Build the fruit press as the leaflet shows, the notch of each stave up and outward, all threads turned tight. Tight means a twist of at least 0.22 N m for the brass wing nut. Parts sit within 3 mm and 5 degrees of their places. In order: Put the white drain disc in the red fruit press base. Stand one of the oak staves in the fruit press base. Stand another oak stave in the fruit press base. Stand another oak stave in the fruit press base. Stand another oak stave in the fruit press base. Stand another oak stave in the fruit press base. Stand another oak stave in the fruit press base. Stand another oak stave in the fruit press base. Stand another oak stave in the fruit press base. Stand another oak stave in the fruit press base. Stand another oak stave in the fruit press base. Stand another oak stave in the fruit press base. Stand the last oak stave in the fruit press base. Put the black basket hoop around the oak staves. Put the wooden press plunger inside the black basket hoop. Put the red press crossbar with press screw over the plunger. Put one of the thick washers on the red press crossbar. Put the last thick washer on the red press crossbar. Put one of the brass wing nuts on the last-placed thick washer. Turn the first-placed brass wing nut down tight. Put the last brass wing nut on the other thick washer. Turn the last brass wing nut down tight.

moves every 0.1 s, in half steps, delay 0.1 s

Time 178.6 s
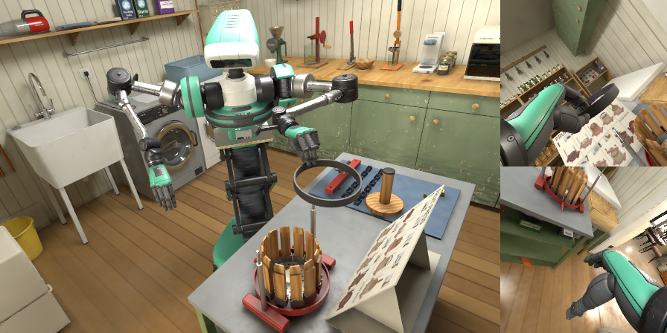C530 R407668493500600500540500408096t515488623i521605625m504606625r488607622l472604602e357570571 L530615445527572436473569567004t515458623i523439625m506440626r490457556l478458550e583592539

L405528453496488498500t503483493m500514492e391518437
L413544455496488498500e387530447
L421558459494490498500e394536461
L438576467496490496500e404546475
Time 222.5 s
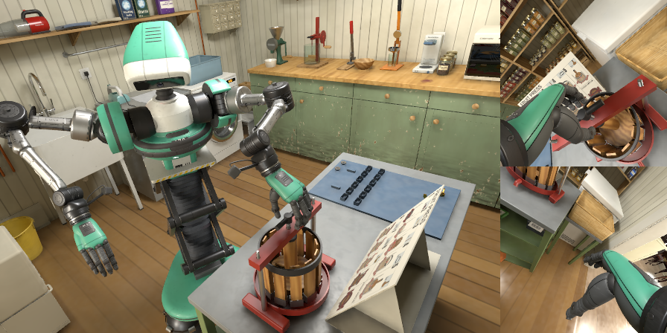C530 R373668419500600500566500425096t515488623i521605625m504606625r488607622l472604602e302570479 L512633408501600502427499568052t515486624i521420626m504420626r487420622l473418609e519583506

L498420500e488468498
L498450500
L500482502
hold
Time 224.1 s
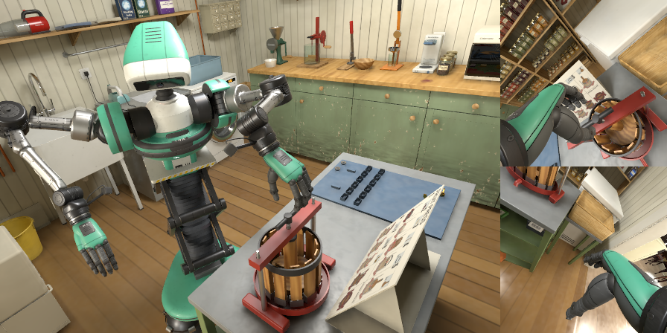C530 R373668419500600500566500425096t515488623i521605625m504606625r488607622l472604602e302570479 L512620407501600503427499568055t515488625i521418626m504419626r487421622l473418609e517577506

Lt500521499i502479499m502480500r502538467l505534487
Lt500519498m502479500r502533452l506540466
Li501490498m502486499r502517462l504527456
hold
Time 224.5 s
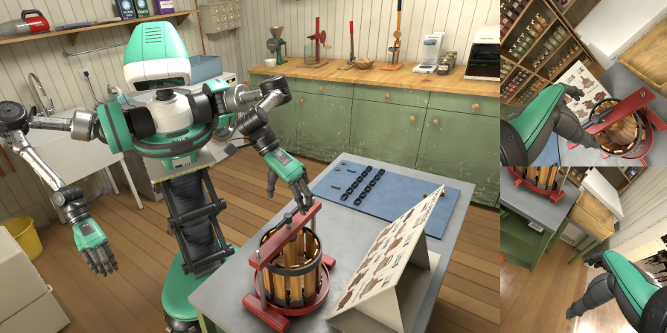C530 R373668419500600500566500425096t515488623i521605625m504606625r488607622l472604602e302570479 L512620408501600503427499568096t515511623i523396625m506396626r490460574l479461576e517577506

hold
Lr500500498
Lr500500498l501500498
L506502514t500491501i500505501m500505500r500499496l500499497
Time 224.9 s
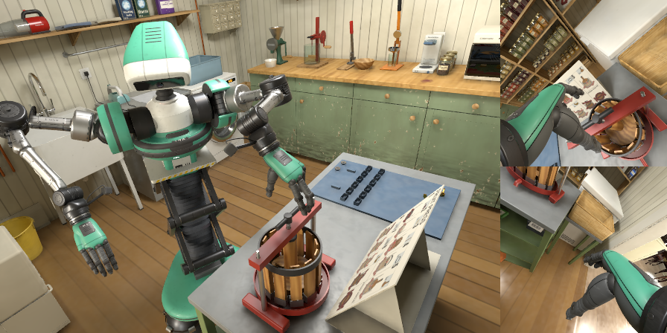C530 R373668419500600500566500425096t515488623i521605625m504606625r488607622l472604602e302570479 L512620408501600502427499568096t515512623i524394624m507394626r490460569l479462562e517577506

L519508542t500485501i500510501m500510500
L533516572t500485501i500514501m500511500
L543526597t500488500i500512500m500511500
L547534609500504500500t500487500i500511500m500512500e561514607
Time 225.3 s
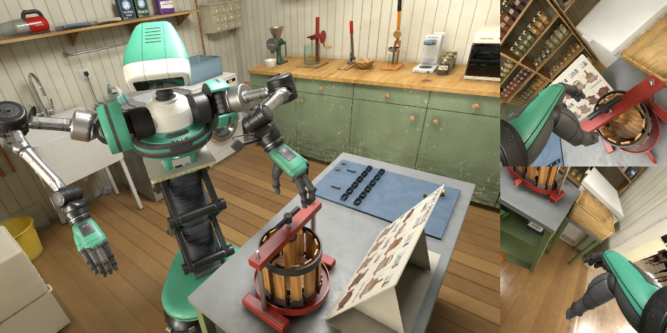C530 R373668419500600500566500425096t515488623i521605625m504606625r488607622l472604602e302570479 L518623421502600502427500568073t515495624i523409626m507406625r490460566l479461560e526579519

L549538613500508500500t500486500i500511500m500512500e553518615
L547540613500512500500t500486500i500511500m500512500
L547542613500514500500i500511500m500512500
L549544611500514500500t500498500i500505500m500511500
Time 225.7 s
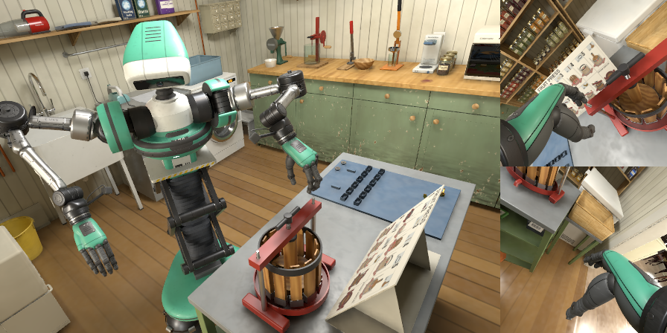C530 R373668419500600500566500425096t515488623i521605625m504606625r488607622l472604602e302570479 L529632445502600501433501574042t515479625i523423626m507422626r490460566l479461560e536585546

L551546611500516500500t500498500i500505500m500506500
L553548609500518500500m500501499
L553552607500518500500t500489498i500507499m500504499r500500498l500499498
L553554605500518500500t500499500i500502500m500502500r499500500l500500499
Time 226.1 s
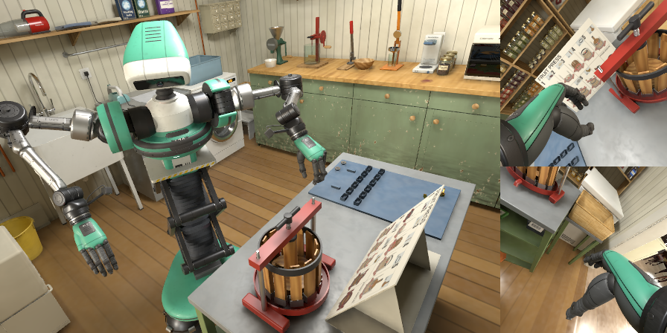C530 R373668419500600500566500425096t515488623i521605625m504606625r488607622l472604602e302570479 L540642468503600500443502582032t515476624i523429625m506428625r490460566l479461559e535595574

L555558603500520500500t500502500m500501500r500500501l500500501e451546611
L555558603500520500500r500500501l500500501
L555554605500520502500m500499500
L555550607500520502500
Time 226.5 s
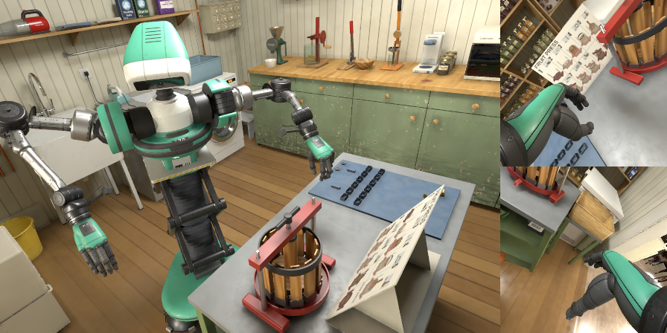C530 R373668419500600500566500425096t515488623i521605625m504606625r488607622l472604602e302570479 L552654491502600499455502589033t515477624i523429626m507429625r490460566l478461560e524604597

L555546607500520500500e443520565
L555544609500520500500e447520553
L553544609500520500500e454522539
L553542609502520500500e462522528
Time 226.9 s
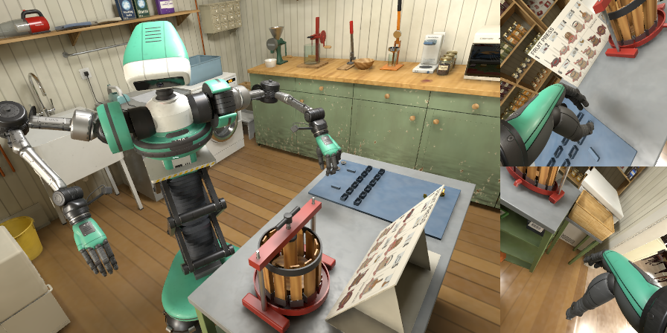C530 R373668419500600500566500425096t515488623i521605625m504606625r488607622l472604602e302570479 L564663514502600498468502595034t515478624i523429626m507429625r490460566l478461560e512608609

L553542609502520500500e472520518
L553540609502520500500e480522510
L553542609502520500500
L553542609502518500500
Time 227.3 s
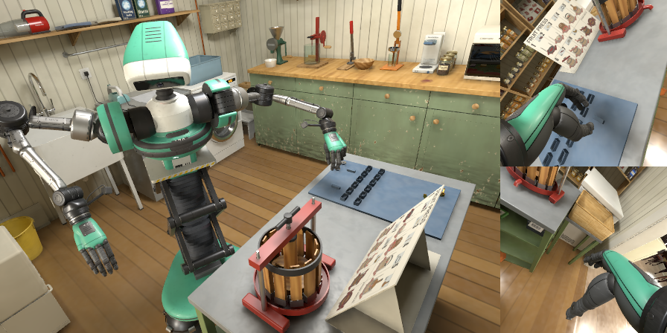C530 R373668419500600500566500425096t515488623i521605625m504606625r488607622l472604602e302570479 L575672537501600499482501598034t515478624i523429626m507429625r490460566l478461560e507613611

L553542609502516500500
L549540603502514500500
L545538595502512500500
L535534572500508498500
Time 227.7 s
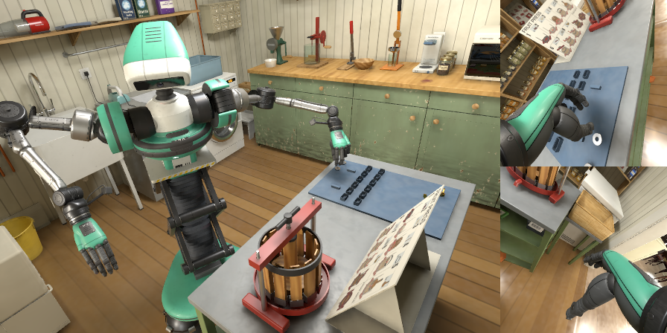C530 R373668419500600500566500425096t515488623i521605625m504606625r488607622l472604602e302570479 L585680557500600499491501600034t515478624i523429626m507429625r490460566l478461560e509615610

L518530536502504498500
L506524510
hold
L500502500500500500500
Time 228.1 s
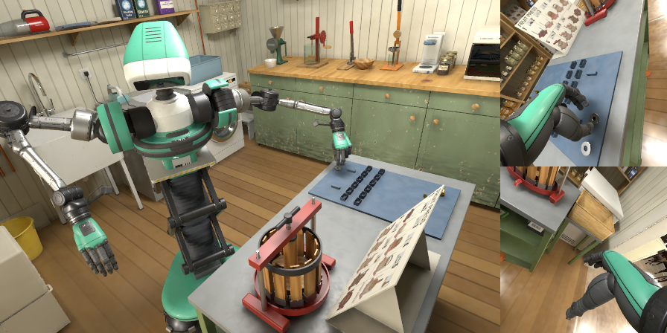C530 R373668419500600500566500425096t515488623i521605625m504606625r488607622l472604602e302570479 L589686564500600500494500600034t515478624i523429626m507429625r490460566l478461560e512617606

hold
hold
hold
L500520500
L500540500
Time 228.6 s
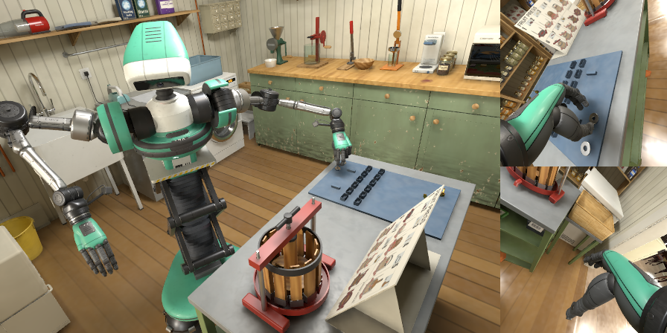C530 R373668419500600500566500425096t515488623i521605625m504606625r488607622l472604602e302570479 L589686564500600500494500600034t515478624i523429626m507429625r490460566l478461560e513617606

L502542500
L502532500t500497500i500504500m500502500
L500518500t500495500i500506500m500504500
Li500506500m500504500
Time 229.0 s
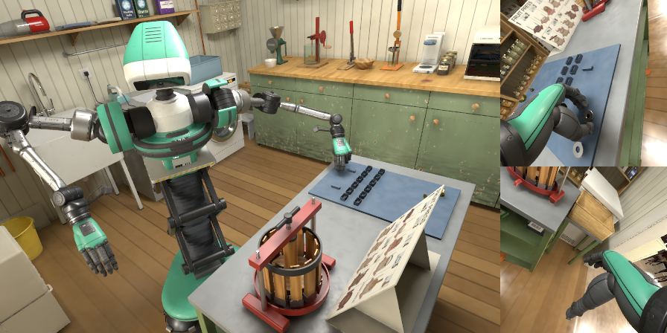C530 R373668419500600500566500425096t515488623i521605625m504606625r488607622l472604602e302570479 L589695564500600500494500600031t515476624i523431626m506430625r490460566l478461560e514620603

Lt500496500i500506500m500504500
Lt500496500i500506500m500504500
Li500506499m500504500
Lt500501500i500501499m500505500
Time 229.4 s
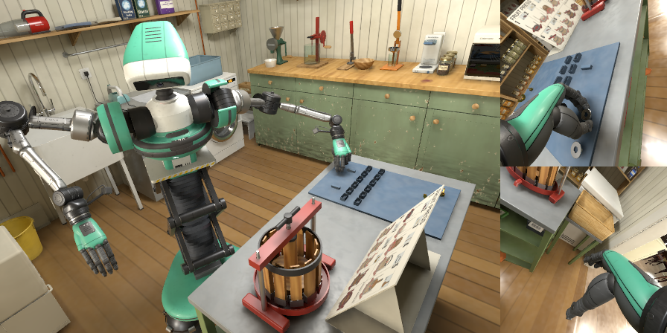C530 R373668419500600500566500425096t515488623i521605625m504606625r488607622l472604602e302570479 L589695564500600500494500600022t515473624i524437626m506434625r490460566l478461560e514620603

Lm500505500
Lm500505500
Lt501492498i499504499m500501499r500500499
Lt501486497i499506499m500502498r500500497l501500497
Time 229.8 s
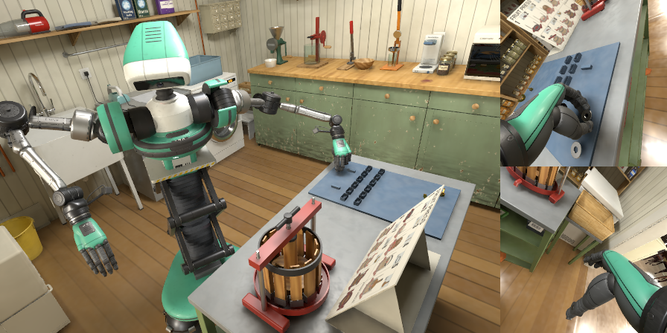C530 R373668419500600500566500425096t515488623i521605625m504606625r488607622l472604602e302570479 L589695564500600500494500600021t515475625i524438625m507440626r490460566l478461560e514620603

Lt500490498i500504499m500500499
L500496500t500490498i499505499m499503499r500500497
L498480498t501490497i499507498m499504498r500500497l501500498
L492460492t501489497l501500498
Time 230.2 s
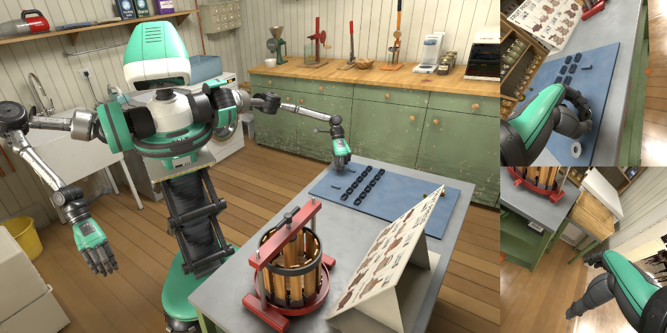C530 R373668419500600500566500425096t515488623i521605625m504606625r488607622l472604602e302570479 L589695564500600500494500600019t515472624i524438626m506438625r490460563l479461557e514620604

L476450472r500500497l500500498
L457448449r500500497l500500498
L443442429502498500500l500500498e466486532
L433436417i498508497r500499497l500499498
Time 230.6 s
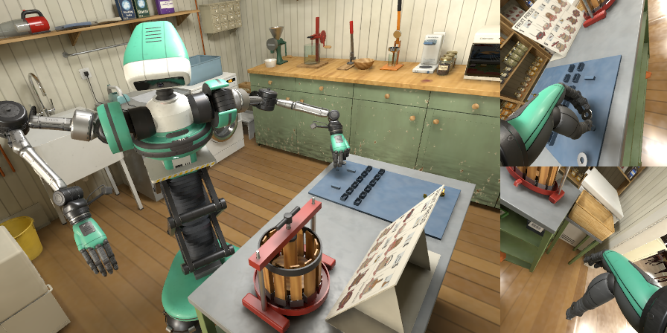C530 R373668419500600500566500425096t515488623i521605625m504606625r488607622l472604602e302570479 L582684556501600500494500600018t514471624i524438626m506439624r490460559l479461554e508615611

L429432411500496502500t502487497i498509497m500504499l500499498
L427432411498494502500t503486497i498510497
L427432411498494502500t503485496m500505498r499499499l500499499e488482512
L429434409500494502500e500484504
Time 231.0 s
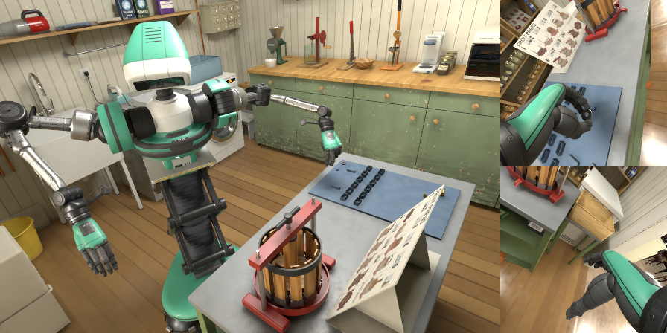C530 R373668419500600500566500425096t515488623i521605625m504606625r488607622l472604602e302570479 L567670538501600501490499600017t514471624i524438626m506439624r490459557l479459552e503611615

L431438405500494500500r500498499l500499499e512484496
L431442403500494500500e524482488
L433442399498494502500e536484480
L435446397498492502500e548482465
